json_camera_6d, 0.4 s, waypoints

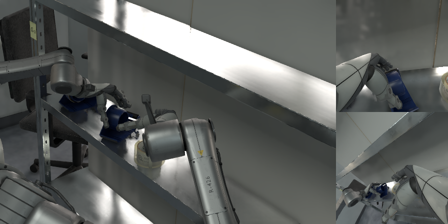R -66 19 1214, -66 -2 75, 74 -17 65, 104, tips 9 -10 133, 25 112 135, 7 113 135, -11 113 131. L -169 7 1636, 40 82 41, -48 57 -67, 99, tips 9 6 134, 25 -109 135, 6 -109 135, -11 -109 131. Camera 849, 7 -88 -46
{"right": {"position": [-0.066, 0.019, 1.214], "rotation": [-0.115, -0.984, -0.133, 0.743, -0.174, 0.647], "gripper": 0.104, "thumb": [0.009, -0.010, 0.133], "index": [0.025, 0.112, 0.135], "middle": [0.007, 0.113, 0.135], "ring": [-0.011, 0.113, 0.131]}, "left": {"position": [-0.169, 0.007, 1.636], "rotation": [0.779, -0.069, -0.623, -0.483, 0.566, -0.668], "gripper": 0.099, "thumb": [0.009, 0.006, 0.134], "index": [0.025, -0.109, 0.135], "middle": [0.006, -0.109, 0.135], "ring": [-0.011, -0.109, 0.131]}}

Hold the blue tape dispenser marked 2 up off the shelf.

{"right": {"position": [-0.066, 0.019, 1.214], "rotation": [-0.115, -0.984, -0.134, 0.743, -0.175, 0.646], "gripper": 0.104, "thumb": [0.009, -0.010, 0.133], "index": [0.025, 0.112, 0.135], "middle": [0.007, 0.113, 0.135], "ring": [-0.011, 0.113, 0.131]}, "left": {"position": [-0.168, 0.016, 1.641], "rotation": [0.772, -0.060, -0.633, -0.495, 0.567, -0.658], "gripper": 0.099, "thumb": [0.009, 0.006, 0.134], "index": [0.025, -0.108, 0.136], "middle": [0.006, -0.109, 0.135], "ring": [-0.011, -0.109, 0.131]}}
